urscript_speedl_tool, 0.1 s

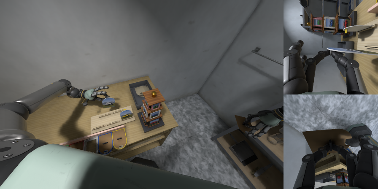R 697 616 251, -25 97 6, -28 -1 -96, 0, tips 0 -10 144, 23 78 145, 0 8 146, -23 86 142. L -251 530 415, 99 14 -7, -14 99 0, 0, tips 0 9 144, 23 -78 145, 0 -7 146, -23 -77 145. Base. Head 11 50. Camera 742, -1 77 64, 100 1 0

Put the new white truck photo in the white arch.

speedl(in_tool([-0.017, 0.011, -0.011, 0.00, 0.00, 0.00]), a=5) # right
rq_move(255) # right
set_thumb([0.000, 0.000, 0.000]) # right
set_index([0.000, 0.000, 0.000]) # right
set_middle([0.000, 0.000, 0.000]) # right
set_ring([0.000, 0.000, 0.000]) # right
speedl(in_tool([0.008, 0.003, -0.017, 0.00, 0.00, 0.00]), a=5) # left
rq_move(254) # left
set_thumb([0.000, 0.000, 0.000]) # left
set_index([0.000, 0.000, 0.000]) # left
set_middle([0.000, 0.000, 0.000]) # left
set_ring([0.000, 0.000, 0.000]) # left
set_base([-0.166, 0.163, 0.30])
set_head([0.00, 0.00])
